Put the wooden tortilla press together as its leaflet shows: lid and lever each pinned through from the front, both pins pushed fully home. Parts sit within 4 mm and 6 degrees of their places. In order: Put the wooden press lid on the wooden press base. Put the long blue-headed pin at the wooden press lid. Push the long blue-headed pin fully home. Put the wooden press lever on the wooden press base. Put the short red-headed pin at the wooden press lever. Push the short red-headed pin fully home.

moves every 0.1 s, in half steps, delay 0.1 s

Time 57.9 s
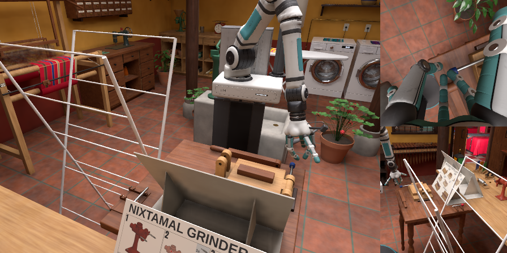C527 R609640469512594467403518515015t500484647i612463629m509512646r491513646l388463630e581489527

R501500508499496510500
R501500506497498510500
R501502508499498508500
R501502508497496510500
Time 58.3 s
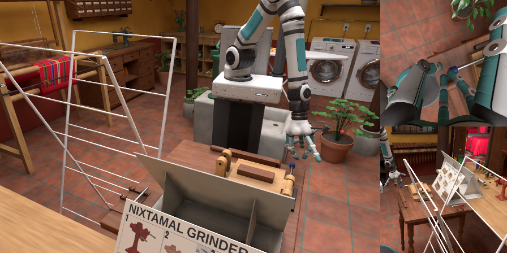C527 R610641470506594467401511512015t500484647i612463629m509512646r491513646l388463630e584490528

R504504512495492521500
R507506517496488529500
R507508519501488534500
R505510520503490534500
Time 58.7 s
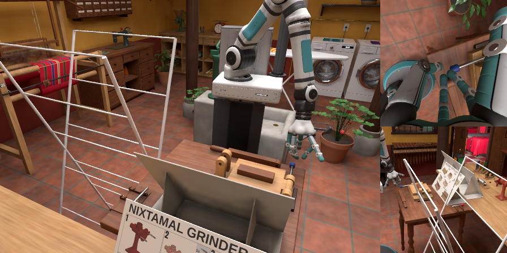C527 R610642473490593465401491505015t500484647i612463629m509512646r491513646l388463630e590492529

R505510520507492531500
R503512518512494529500
R500518516514498524500
R497520510513500518500
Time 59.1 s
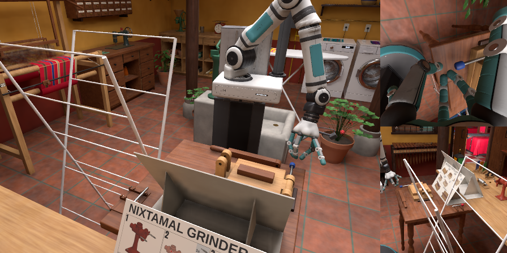C527 R611646476471591471405470499015t500484647i612463629m509512646r491513646l388463630e598497527

R494518499510500513500
R488516490505500507500
R485506480
R484498474
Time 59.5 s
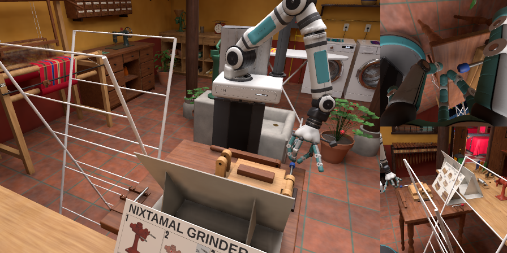C527 R609649474465591476407463497015t500484647i612463629m509512646r491513646l388463630e600501523

R486492470
R486490470500500500500
R484490470m504503502
R483494468m507505504
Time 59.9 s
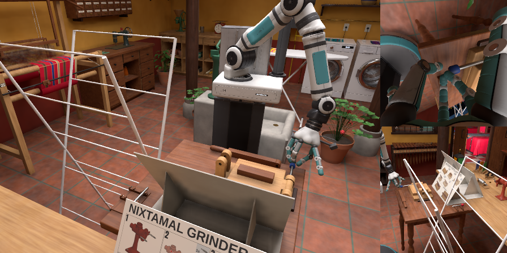C527 R606648468465591476407463497011t500484647i612463629m503507642r490513646l388463630e598501521

R483496466m509508506
R481498466m509508506
R483498468m509508505
R483498468m510509506
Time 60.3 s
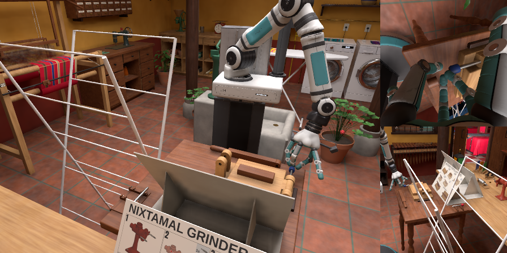C527 R602647461465591476407463497013t500484647i612463629m506510644r490513647l388463630e595502518

R481500468m510509505
R484498470m502502501
R487496478m497498499
R489496481m495496498
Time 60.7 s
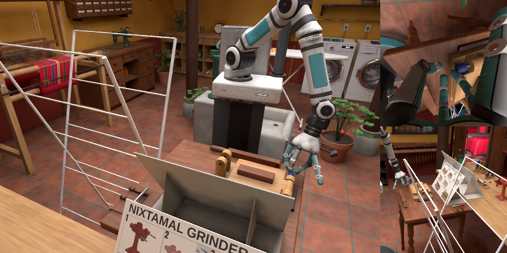C527 R599647454465591476407463497019t500484647i612463629m513516649r490513646l388463630e593503515

R492498487
R495498493m498498498
R495498495
R495498495
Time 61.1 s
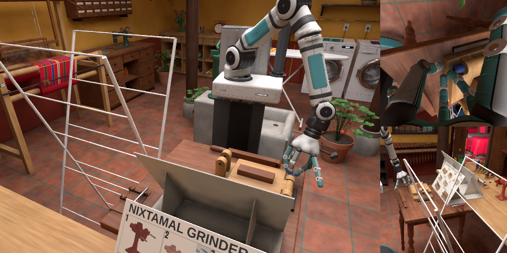C527 R598647451465591476407463497016t500484647i612463629m509513646r491513646l388463630e592504514

hold
Rm501500501
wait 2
R498498498
R497498496
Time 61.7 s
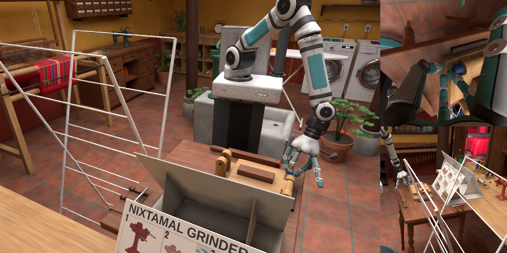C527 R597647451465591476407463497015t500484647i612463629m509512646r490513646l388463630e592504513

Rm502501501
Rm504502502
hold
Rm505502502
Rm506502502
Rm506503502
R498496500t500498500m507504502r499501500
R505478505t500495500m510508502r497504500
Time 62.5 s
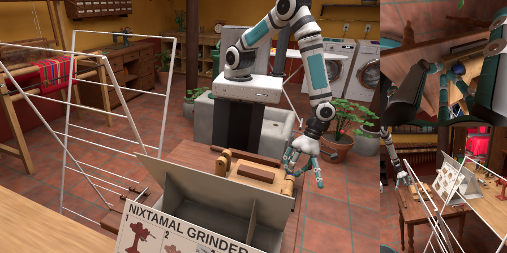C527 R597647450465591476407463497015t500484647i612463629m507512646r491513646l388463630e592504513

R512460512t500492500m513512502r495507500
R503454524498494498500t500490500m513514501r494509500
R489460534495488497500t500492500m504507500r495507500
R479474537493484495500t500495500m499502499
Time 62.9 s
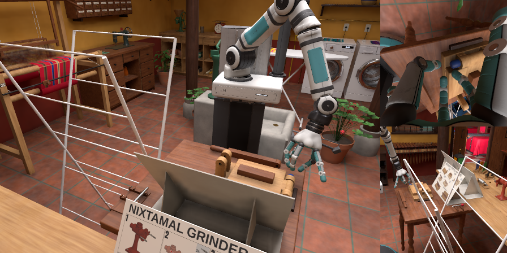C527 R598639454467591474407464494038t500474647i612463629m520524647r486520646l388463630e589497520

R473486534491480493500
R472492528493478491500
R475496526496478488500
R475498524498480486500m499499500
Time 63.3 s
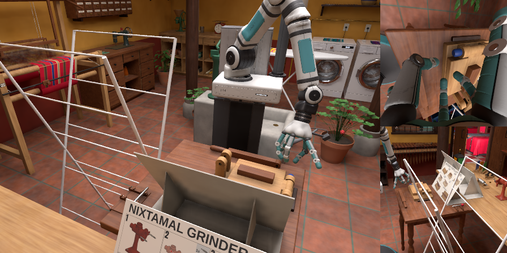C527 R593636460477591464407469482042t500471647i612463629m518524646r483523646l388463630e583490526

R475498522500482486500
R475498522502484488500
R475500522502484488500
R475500522504484485500
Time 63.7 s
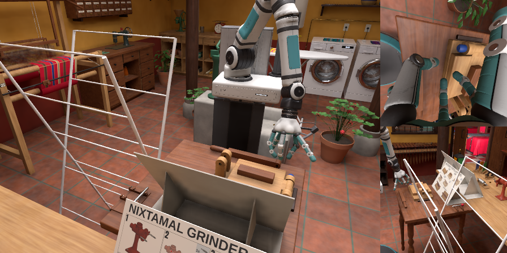C527 R589636465491592462407479469041t500471647i612463629m517523646r483523646l388463630e575486529

R475500522508486487500
R475502522508486489500
R475502520508486489500
R475504522511486490500
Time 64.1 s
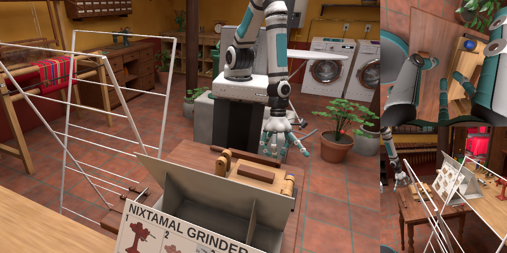C527 R584637469505594467410490457041t500471647i612463629m517523646r483523646l388463630e569485530

R475504522511484492500
R475502520513482494500
R473504522516482496500
R469506525516478498500
